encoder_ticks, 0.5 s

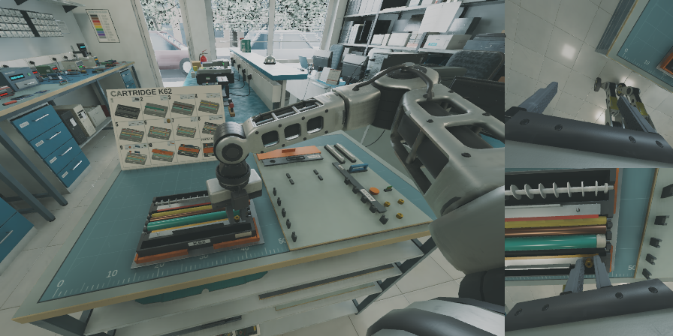R joints 103 37 -109 113 95 -75 77, 391 -121 64, 0 0 -100, -5 -100 0, 19. L joints 2 112 10 113 115 -92 25, 333 391 221, 0 0 -100, 0 -100 0, 110. Torso joints 421. Base. Head -25 37. Camera 119 -37 428, 72 -34 -60, -42 -91 0
3217,2466,805,3337,3127,1191,2923,19,2071,3325,2164,3335,3358,1002,2335,110,421,0,0,2048,1763,2468

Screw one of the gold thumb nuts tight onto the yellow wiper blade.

3199,2469,828,3335,3118,1170,2198,19,2071,3326,2166,3333,3361,1000,2334,110,419,0,0,2048,1763,2468
